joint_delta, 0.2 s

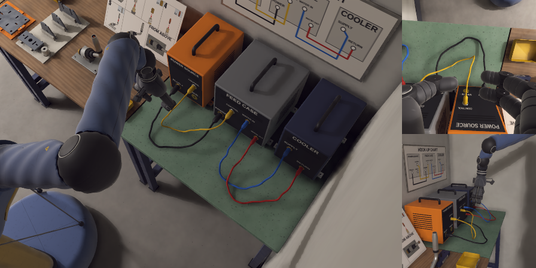R joints 9 129 -14 126 -60 24 57, 493 -615 1096, 9 -3 -99, 36 93 0, 36, tips 0 -30 159, 15 28 160, -15 29 160. Torso joints 639. Base. Camera -155 -974 2281, 43 13 -90, 28 -96 -1

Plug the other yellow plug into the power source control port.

done
